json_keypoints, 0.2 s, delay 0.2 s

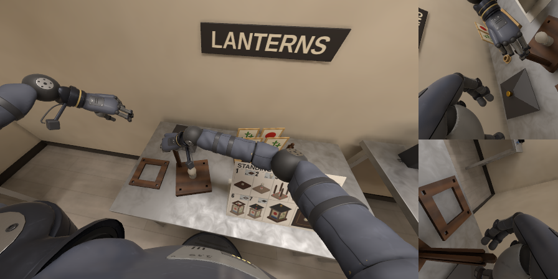R 478 267 215, 46 16 -87, -30 96 2, 33, tips 15 23 124, 24 71 125, 7 71 125, -10 40 65, -22 39 59. L 476 468 371, 40 12 -91, -29 96 0, 50, tips 15 -14 124, 23 -80 125, 6 -79 125, -10 -40 66, -21 -39 60. Base. Head 12 50. Camera 125 17 764, 62 13 -77, 21 -98 0
{"right": {"points": [422.4, 247.6, 319.8, 485.4, 241.9, 214.5, 469.8, 292.3, 215.7], "thumb": [15.0, 23.0, 124.1], "index": [23.9, 70.8, 125.1], "middle": [6.6, 70.8, 125.1], "ring": [-10.0, 39.8, 65.5], "little": [-21.7, 38.8, 59.3]}, "left": {"points": [427.3, 453.0, 479.9, 465.3, 501.1, 371.0, 485.9, 434.1, 371.1], "thumb": [15.3, -14.4, 124.1], "index": [23.3, -79.6, 125.5], "middle": [6.3, -79.3, 125.3], "ring": [-9.7, -40.4, 65.9], "little": [-21.5, -39.1, 59.5]}, "base": [0.0, 0.0, 0.000], "head": [0.211, 0.881]}

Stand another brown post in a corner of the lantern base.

{"right": {"points": [433.8, 242.7, 391.8, 485.0, 221.0, 281.3, 476.9, 280.4, 282.2], "thumb": [15.1, 19.1, 124.1], "index": [23.9, 74.1, 125.1], "middle": [6.5, 74.4, 125.1], "ring": [-10.1, 39.8, 65.2], "little": [-21.4, 38.8, 59.3]}, "left": {"points": [427.1, 452.6, 480.0, 465.2, 500.7, 371.1, 485.8, 433.9, 371.3], "thumb": [15.2, -14.5, 124.1], "index": [23.8, -79.9, 125.3], "middle": [6.2, -78.9, 125.3], "ring": [-9.7, -40.2, 65.4], "little": [-21.2, -39.1, 59.7]}, "head": [0.209, 0.881]}
